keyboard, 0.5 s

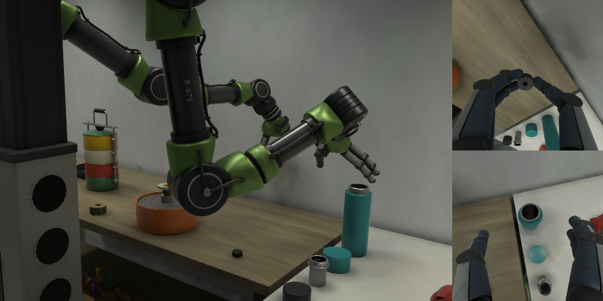R 301 280 1129, 47 74 48, 72 0 -70, 126, tips 0 -75 146, 12 74 147, -12 74 147. L 164 350 1479, 0 100 0, 99 0 14, 16, tips 0 16 145, 12 -15 147, -12 -19 147. Base. Camera 1322, 0 21 98, 100 -2 0

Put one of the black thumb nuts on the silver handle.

L> d1 x15 B 0 53 -0.1
